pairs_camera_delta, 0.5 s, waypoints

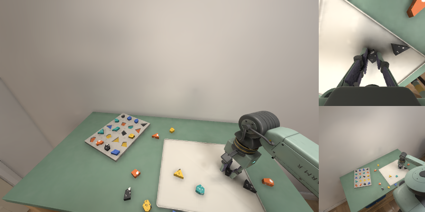R 280 257 465, 0 84 54, 40 50 -77, 22. Base. Camera 492, 0 -84 -54

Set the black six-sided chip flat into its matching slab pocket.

position x=+0 y=-26 z=-17 grip=-6 | base forward=+0 left=+0 turn_left=+0.0
